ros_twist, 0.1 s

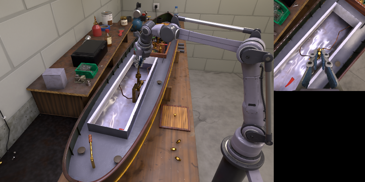R 502 -295 1121, 23 -34 -91, -83 -56 0, 10. Camera 361 567 1588, 14 -79 -59, -99 -17 0

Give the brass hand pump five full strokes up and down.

twist: {linear: {x: 0.000, y: 0.000, z: 0.028}, angular: {x: 0.00, y: 0.00, z: 0.00}}
gripper: {position: 0.000}
